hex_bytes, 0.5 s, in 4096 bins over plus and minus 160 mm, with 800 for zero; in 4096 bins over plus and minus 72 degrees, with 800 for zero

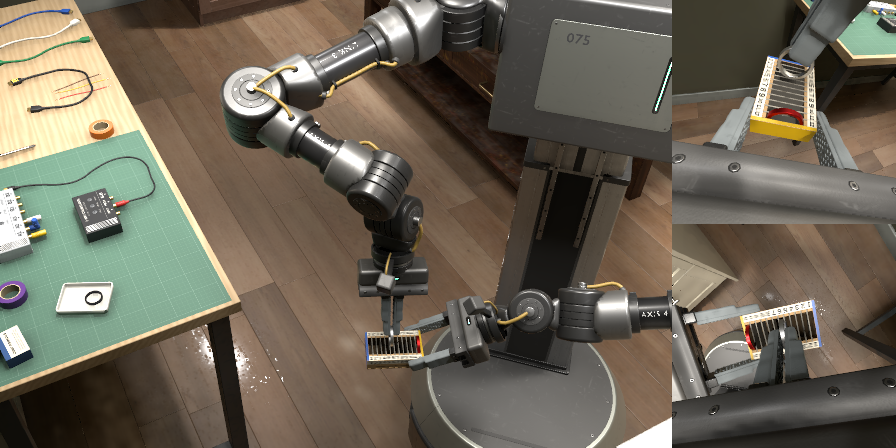R 91 1023 819, 1 95 -30, -100 0 -4, 5. L 133 1078 817, -90 43 -4, -4 0 100, 61. Camera 1919, 0 69 72, 100 0 0

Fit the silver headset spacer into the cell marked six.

7F17ED840800800800FFF800800800800800800807
